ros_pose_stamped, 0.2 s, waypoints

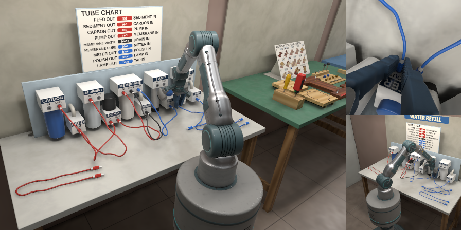R 678 -102 51, 26 -9 -96, -27 95 -17, 12. Base. Camera -648 506 796, 80 -35 -49, -37 -93 6
pose: {position: {x: 0.6776, y: -0.1020, z: 0.0506}, orientation: {x: -0.148, y: 0.979, z: -0.067, w: 0.122}}
gripper: {position: 0.0115}
base: {forward: 0.0000, left: 0.0000, turn_left: 0.000}

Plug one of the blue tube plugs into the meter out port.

pose: {position: {x: 0.6802, y: -0.1006, z: 0.0518}, orientation: {x: -0.150, y: 0.978, z: -0.067, w: 0.128}}
gripper: {position: 0.0216}
